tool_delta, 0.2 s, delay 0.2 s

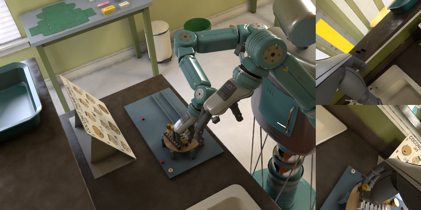R -21 1023 864, 1 100 0, -96 1 -28, 13, tips 14 30 124, 24 59 126, 6 58 125. L 73 612 553, 0 100 0, 89 0 45, 96, tips 15 12 123, 21 -106 124, 4 -106 125. Base. Camera 1137, -9 68 73, 99 13 0

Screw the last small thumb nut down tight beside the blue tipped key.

R501500500499500603487t503515496i498491497m500493497 L499500500500500500500 B500500500
